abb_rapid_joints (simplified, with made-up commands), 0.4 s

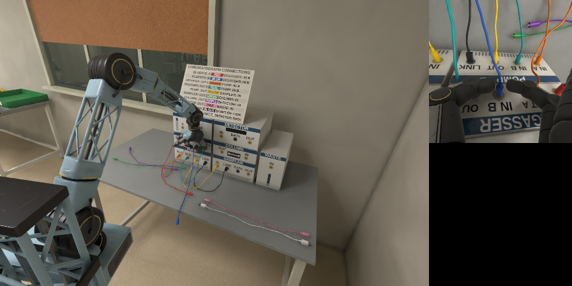R joints 7 28 -17 100 32 39 -122, 779 -210 154, 36 7 -93, 17 98 14, 17, tips 0 -21 158, 30 120 161, 0 19 160, -30 125 157. Torso joints 394. Base. Camera -340 -492 774, 88 13 -45, 16 -99 4
MoveAbsJ [7.0,28.4,-17.4,99.9,31.9,38.5,-122.5], v10, fine, tool0;
g_MoveTo 17.1;
Set_thumb [0.0,-21.0,157.6];
Set_index [30.3,120.5,160.8];
Set_middle [0.0,19.5,159.9];
Set_ring [-30.3,124.8,156.9];
Set_torso [394.4];
Set_base [0.0,0.0,0.0];

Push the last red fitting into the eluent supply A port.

MoveAbsJ [7.1,28.4,-17.4,99.9,32.0,38.5,-122.6], v10, fine, tool0;
g_MoveTo 7.5;
Set_thumb [0.0,-17.0,157.6];
Set_index [30.3,123.8,157.7];
Set_middle [0.0,13.5,159.9];
Set_ring [-30.3,124.8,157.0];
